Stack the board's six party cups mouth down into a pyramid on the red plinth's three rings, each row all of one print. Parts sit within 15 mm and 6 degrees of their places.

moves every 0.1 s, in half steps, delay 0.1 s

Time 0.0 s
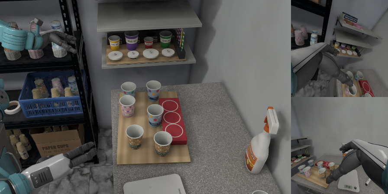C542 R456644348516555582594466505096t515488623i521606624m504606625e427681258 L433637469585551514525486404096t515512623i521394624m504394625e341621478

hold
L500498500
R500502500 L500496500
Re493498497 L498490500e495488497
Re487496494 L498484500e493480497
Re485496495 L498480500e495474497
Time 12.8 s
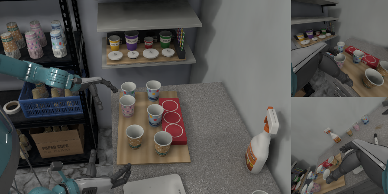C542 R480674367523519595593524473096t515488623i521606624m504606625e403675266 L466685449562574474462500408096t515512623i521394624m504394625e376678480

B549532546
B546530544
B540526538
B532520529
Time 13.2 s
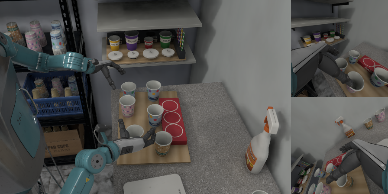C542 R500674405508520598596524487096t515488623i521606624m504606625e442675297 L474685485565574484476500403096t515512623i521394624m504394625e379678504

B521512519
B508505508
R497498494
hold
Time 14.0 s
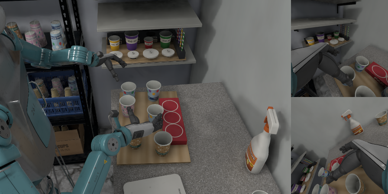C542 R503674414505519598597524490096t515488623i521606624m504606625e449675304 L475685492566574486479500402096t515512623i521394624m504394625e379678508

R500500498503500504500t500502501i500498501m500498500 L500502500t500498501i500502501m500502500
R500502500507502507500t500505501i500495501m500495500 L500506500t500496501i500505501m500505500
R500502500512504512500t500504501m500495500 L500510500m500505500
R498502500519506517500t500505501i500495500m500495500 L500510500t500495501i500505500m500505500
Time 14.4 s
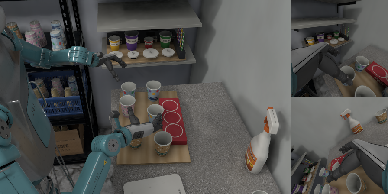C542 R503674414505515599595529490094t515492624i521601625m504602625e448677304 L474686492566574486479500402095t515508624i521399625m504398625e379679508

R500504500522506522500t500505501i500498501m500499500 L500512500t500495501i500503501m500501500
R500506502525506524500t500512502i500493501m500497500 L500512500t500487502i500507501m500503500
R500504502527506524500t500502500i500498500m500499500 L500514502t500498500i500502500m500501500
R498502500527506524500t500506501i500494500m500496500 L500514502t500493501i500505500m500504500
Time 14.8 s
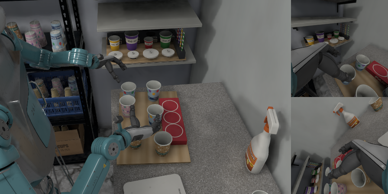C542 R503674414508501600590544492083t515500626i521595626m504599625e444680306 L475689492566574486479500402082t515500626i521405626m504401625e378679508

R498504500527508526500t500495499i500504499m500499500 L500516500t500505499i500496499m500501500
R498504502527508526500e476520515 L500516500
R498504502525506526500 L500518502m500499500
R498502502525506524500i500501500e469526522 L500516502t500503499
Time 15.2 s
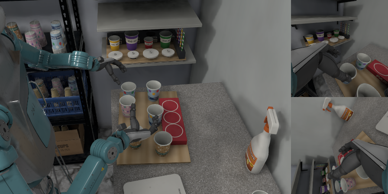C542 R503674414516481597578562499087t515496625i521598625m504598625e438685309 L475692493566574486479500402086t515503625i521402625m504402625e376680507

R496504503527508524500 L500516500
R496504503527508524500e459530532 L498516500
R498502502525506526500e461528534 L500516500
R498502502525506524500 L500514500
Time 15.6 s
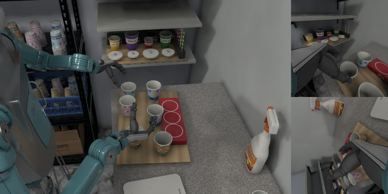C542 R503674414525467591566575509087t515496625i521598626m504598625e430692316 L474696493566574486479500402088t515505624i521402625m504402625e375681507

R498502502522506522500e463522533 L500512500
R498502502520506519500 L500512500
R498502502515504514500e471516530 L500510500
R498502500510502508500 L500508500
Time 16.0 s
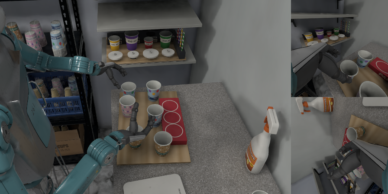C542 R503675415533459585556581517087t515496625i521598626m504598625e425695321 L475698493566574486479500402088t515505624i521402625m504402625e374681506

hold
hold
hold
L512516498500502500500t500498500i500501500
L523532494t500490501i500506501m500503500
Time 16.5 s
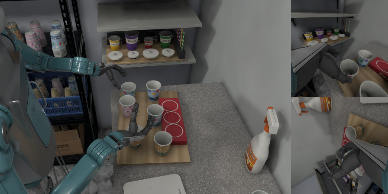C542 R503675414535457584554582519087t515496625i521598626m504598625e422696323 L475699493566574486479500402088t515505624i521402625m504402625e374682506

L533544490t500497500i500503500m500502500e521512482
L535548490t500493501i500504501m500503500
L527538493t500484500i500510500m500506500
L517524495t500502500i500500499m500502500
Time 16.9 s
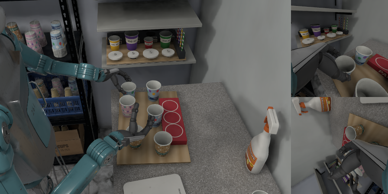C542 R503675414535457584554582519087t515496625i521598626m504598625e422696323 L481707491565574485478500402079t515499625i521406626m504404625e378684503

L508512499i500497499
Lt500510499m500498500
hold
hold
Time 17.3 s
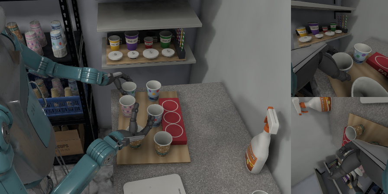C542 R503675415535457584554582519087t515496625i521598626m504598625e422696323 L483711490566574485478500402079t515500625i521406625m504406625e379685501

Lt500498500i500504500m500503500
L500502502t500492500i500509500m500509500
Lt500495500i500501500m500503500
Lt500494500i500503500m500501500
L500494500t500499500i500503500m500502500
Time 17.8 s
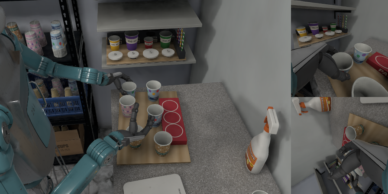C542 R503675415535457584554582519087t515496625i521598626m504598625e422696323 L483711491566574485478500402068t515495624i521412625m504412625e379685501

L500486500t500495500i500505500m500505500
L500474500493500497500t500495500i500505500m500505500
L498464502485500495500t500499500i500501500m500501500
L500456502474502491500t500497500i500503500
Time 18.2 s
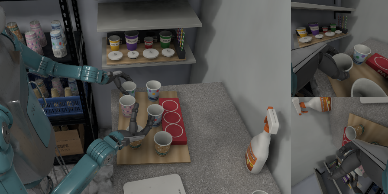C542 R503675415535457584554582519087t515496625i521598626m504598625e422696323 L483708491566573484478499402062t515492624i521415625m504415625e379685501

L506452501467502488500t500493500i500506500m500501500e492484522
L510450500465502486500
L513450496463500486500t501492500i500507500m500503500
L512454488463500486500
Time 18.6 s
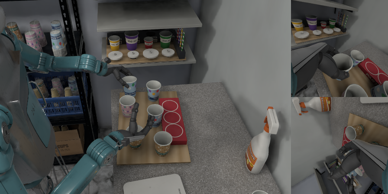C542 R503675415535457584554582519087t515496625i521598626m504598625e422696323 L484698490571563468476479405060t515490624i521416625m504416625e378682505

L512456479465502486500t501492500m500503500
L511460472465502486500
L512466463463502486500e504508489
L510472455463500486500e503514481
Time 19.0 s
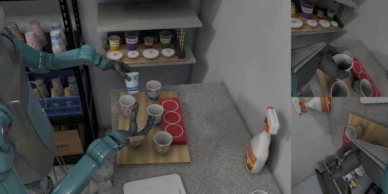C542 R503675415535457584554582519087t515496625i521598626m504598625e422696323 L487688486577545454472458414057t515490625i521417625m504417625e378682504

L509476452465500484500e501520473
L508480446465502484500
L510482441465502486500
R500500502 L509484439463500486500t500495500m500501500
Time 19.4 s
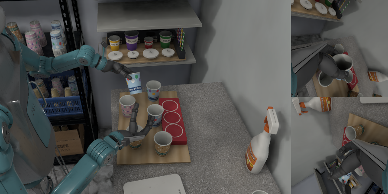C542 R503675415535457584554582519087t515496625i521598626m504598625e422696323 L490681473580519443465437430056t515489625i521418625m504418625e379688497

R499500506 L507488440463500486500i500504500
R498500511 L505492440465502486500t500496500m500500499
R496500513 L505492440465502486500i500503500e493524450
R495502515 L506494442465502486500t501497500e493522450
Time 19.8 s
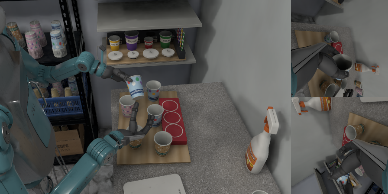C542 R503675416535457584554582519087t515496625i521598626m504598625e422697325 L491678462580499441459426446056t515489625i521418626m504418625e378692488

R495502517 L506498444465502486500t501496500i499504500e490520447
R495500517 L505500448463500486500t501494499i499505499e489518449
R497500515 L504500455465500486500m500501500e487514454
R498502511 L503500463472500489500t500492499i500506499m500502500
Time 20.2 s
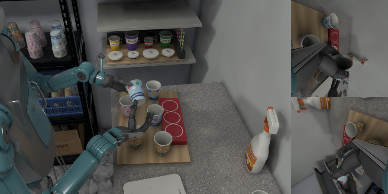C542 R502675419535457584554582519087t515496625i521598626m504598625e421698328 L492676450579475444451419467056t516489625i521418625m504417625e377697478

L503498473480502491500t500494500i500505500
R498500502 L501500486489502496500t500496500i500504500
L499500496496500499500t500497500m500500501
Lt500497500i500503500
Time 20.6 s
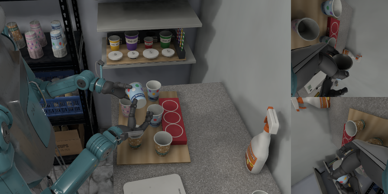C542 R501675421535457584554582519087t515496625i521598626m504598625e421698330 L493675444576461448445418481056t515489624i521418625m504418625e375698471

L500500500t500498500i500502500
hold
Lt500499500
R499500506t500504500i500495500m500494500
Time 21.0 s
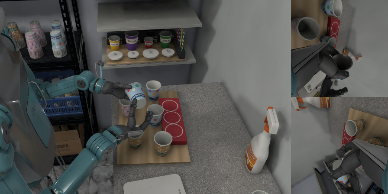C542 R501675421535457584554582519087t515496625i521598626m504598625e421698330 L493675444576461448445418481057t515490624i521418625m504418626e375698471

R495500517t500510500i500490500m500489500
R489500530t500511500i500489500m500488500 Lt500497500
R486500537500502500500t500510500i500490500m500488500 Lt500496500i500503500
R488500537t500510500i500489500m500490500 Lt500495500
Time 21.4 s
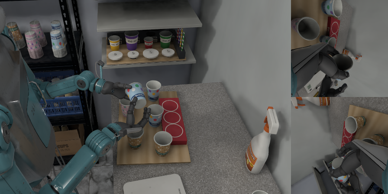C542 R500675425535457584554582519066t515506625i521587626m504586625e420699333 L493675444576461448445418481058t515490624i521418625m504418626e375698471

R491500528t500509500i500496500m500495500
R493500520t500502500i500496500m500496500
Rt500502500i500497500m500498500
R499500504t500500499i500499500m500499500 Lt501496500
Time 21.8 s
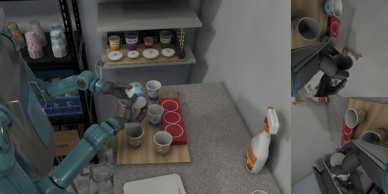C542 R498675431535457583554582519051t515513625i521579626m504579625e417700341 L493675444576461448445418481057t515490624i521418625m504418626e375698471

Rt500505499i500498499m500498499
Rt500507499i500497499
Rt500506500
Rt500507500i500496500m500495500
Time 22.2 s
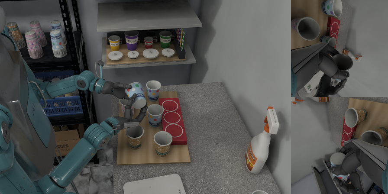C542 R498675431535457583554582519048t515515624i521577625m504579625e417700341 L493675444576461448445418481057t516490624i521418625m504418626e375698471

Rm500494500 Lt500498500i500502500
R502500498t500507499i500495500 L502500498t499500500i500500501
Rt500506499i500497500m500496499 Lt500501500i500499500m500499500
Rt500504499i500499500 Lt500502500i500498500m500498500
Rt500503500 Lt500503500i500497499m500497500
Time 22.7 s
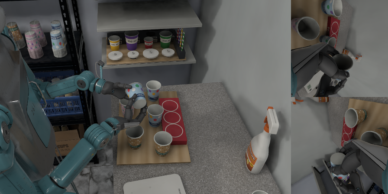C542 R498675431535457583554582519046t515516624i521576625m504578626e417700341 L493675444576461448445418481058t516491624i521417626m504418626e375698471

Rt500502500i500500499m500497500 Lt500503500i500497500m500496500
R500500498i500501500m500498500 L498500502t500508500i500492500m500491500
R501500494t500502500 L497500507t500512500i500487500m500487500
R504500487496500499500 L493498518
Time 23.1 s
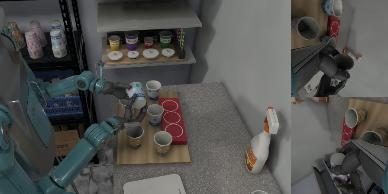C542 R498675430535457583554582519048t515515624i521577625m504578626e417700340 L493675444576461448445418481072t515497625i521410625m504410626e375698471

R507500482489500496500t500503500i500499500 L489498530
R511498484480498491500t500504500i500498500 L485500541500498500500
R521498490472498489500t500505500 L481502552498496498500
R532498498465498486500m500497500 L480500557496494499500
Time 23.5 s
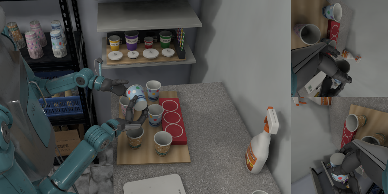C542 R500675427533465588558581511048t515514625i521576625m504578626e422699337 L490675452577461449446418480088t515505624i521402625m504402626e371697478

R540498507463498486500t500504500 L480500557496494499500
R545500514463498486500t500503500i500499500e571482509 L481500552496494499500e473486540
R548500520463498486500t499502499m500497499e572478515 L482500548e474486537
R553502525463498486500i500500499e571474523 L484500544498496498500e477486529
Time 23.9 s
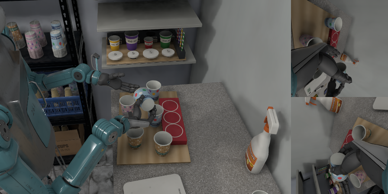C542 R508676429529486595566575491048t515514625i521576625m504578626e436695339 L486675463579459454446418480088t515505624i521402625m504402626e365694485

R556504528465498486500m500498499e569470530 L487502539498496498500
R555504533465498486500t500503500e572464527 L490500532498496498500
R555506535463498486500t500506500i500498501m500497500e577454522 L491500526
R555508535463498486500t500509499i500496500m500496499e570452528 L493500516498498500500
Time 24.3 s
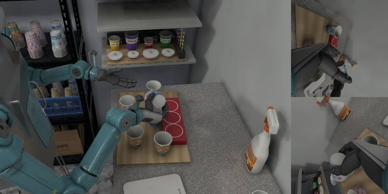C542 R518677435527506596573564476048t515514624i521576625m504578625e447690344 L484675470579458456446419480088t515505624i521402625m504402626e362693489

R554510537463498486500e557454536
R548514538463498486500t500507500i500497500e556450537
R543516537463498486500t500504500i500499500e550450538
R539520534465498486500t500503500m501497500e534456543
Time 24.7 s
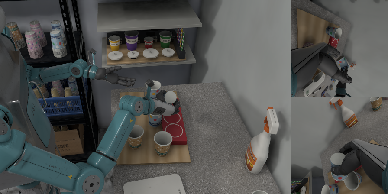C542 R529680443528529592579548461047t515515624i521576625m504578625e461680350 L483675472580457457446418480088t515505624i521402625m504402626e361692490

R530522533465498484500t500503500i499500500e523464549
R520526531463498485500t500502500
R509532527463498486500
R498536523465498486500t500502500m500498500
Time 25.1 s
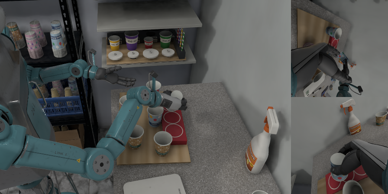C542 R536686449530549582584527453048t515514625i521576625m504578626e466672360 L483675472580458457446418480088t515505624i521402625m504402626e361692490

R489540516465498486500i501500500
R488540512467500488500
R493540507474500491500t500502500i500501500m500498499
R498534502485498495500
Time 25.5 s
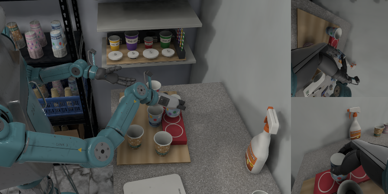C542 R535695452535565567586506449048t515514625i521576625m504578626e465670368 L483675472580457457446418480088t515505624i521402625m504402626e361692490

R500528498493500497500
R500522500t500505500i500498500
R500514500t500507499i500497499m500497499
R500508500t500507499m500496499 L500500502
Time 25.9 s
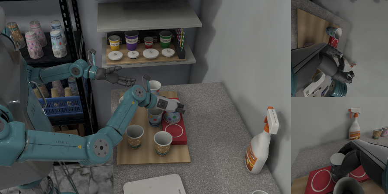C542 R535702453537569563586499449048t515514625i521576625m504578625e463670370 L483675472580457457446418480088t515505624i521402625m504402626e361692490

Rt500506499i500498500
Rt500505500m500497500
hold
Rt500504500i500499500
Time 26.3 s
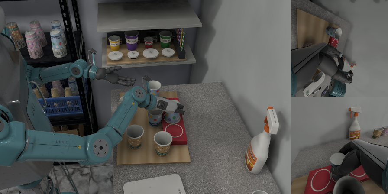C542 R535702453537568563586500449047t515515625i521576625m504578625e463670370 L483675473580457457446418480088t515505624i521402625m504402626e361692490

R500502500t500502500m500499500
R500504500t500500499i500501500m500500499
Rt500499500m500501500
Rt500499500i500502500m500502500
Rt500498500i500503500m500502500
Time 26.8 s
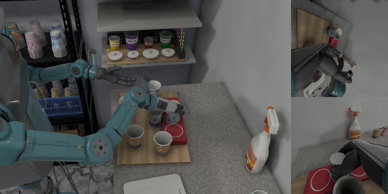C542 R535703453537569563586500449049t516513624i521577625m504579625e463671370 L483675473580457457446418480088t515505624i521402625m504402626e361692490

Rt500497500i500503500m500503500
R500496500t500492500i500510500m500508500
R499490496t500488500i500514500m500513500
R497478492t500485500i500517500m500515500e511496484
R492468487t500490500
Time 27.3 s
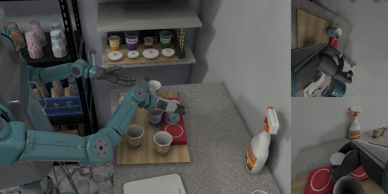C542 R535702452537568563586500449067t515505625i521587626m504588625e463671370 L483675473580457457446418480088t515505624i521402625m504402626e361692490

R483466485
R466478482500504502500
R450490481500508500500
R440498483498510500500
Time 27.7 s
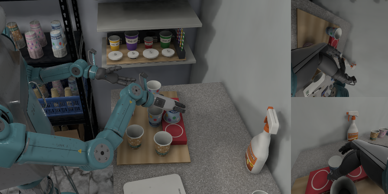C542 R531696449538569562586500448088t515495625i521598625m504598625e465672365 L483675473580457457446418480088t515505624i521402625m504402626e361692490

R434506484498512500500
R432510484498512500500e478524492
R439514487500510500500e479520494
R449514489500508502500e479518498
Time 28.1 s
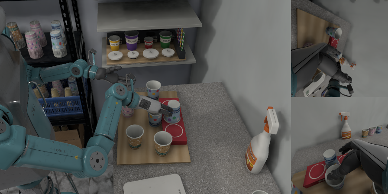C542 R518696445543569558581500442088t515495625i521598625m504598625e460678362 L483675473580457457446418480088t515505624i521402625m504402626e361692490

R464514492500506502500e484514499
R483512497
R496506501
hold
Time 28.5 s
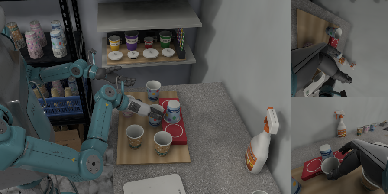C542 R510699443545569557578500438088t515495625i521598625m504598625e457680362 L483675473580457457446418480088t515505624i521402625m504402626e361692490

hold
R508516509t500502500i500498500m500497500
R513530518t500501500i500499500m500499500
R519542525t500505501i500496501m500498500
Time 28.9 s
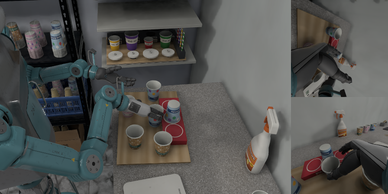C542 R510700444545569557579500438087t515496625i521598626m504597625e456680362 L483675473580458457446418480088t515505624i521402625m504402626e361692490

R521546527t500503500i500497500m500498500 L500500500
R518538521i500498500m500499500
R510524512t499498499i500501499m500499500
R505510505t499500500i500501500m500499500
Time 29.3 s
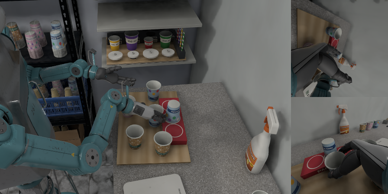C542 R514709449545569557578500438080t516500625i521594626m504595625e455680368 L483675473580457457446418480088t515505624i521402625m504402626e361692490

Rt500505500i500497500m500497500
Rt500501500i500499500m500499500
Rt500505500i500496500m500499500
Rt500501500i500498500m500497500
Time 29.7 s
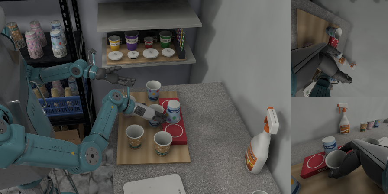C542 R515711450545569557578500438075t515503625i521592626m504593625e454680368 L483675473580457457446418480088t515505624i521402625m504402626e361692490

R500502500t500506500i500493500m500492500
Rt500499500i500500499m500499500
R500502500t500504500i500497500m500499500
R500500500t500500499i500498500m500498500
R500496500t500503499i500494500m500495500
